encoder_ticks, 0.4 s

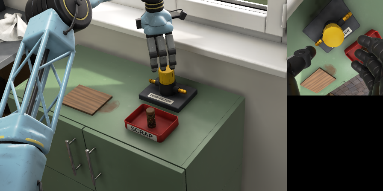R joints -30 64 -31 50 26 75 141, 904 265 970, -6 -6 -100, -69 -72 8, 79, tips 0 -51 176, 30 52 178, 0 51 178, -30 48 178. Torso joints 530. Camera -159 -536 1815, 61 51 -60, 58 -81 -9
1705,2779,1700,2614,2339,2906,3652,79,0,-51,176,30,52,178,0,51,178,-30,48,178,530

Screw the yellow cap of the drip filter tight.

1691,2731,1693,2646,2328,2928,3651,96,0,-61,176,30,60,178,0,59,178,-30,59,178,530
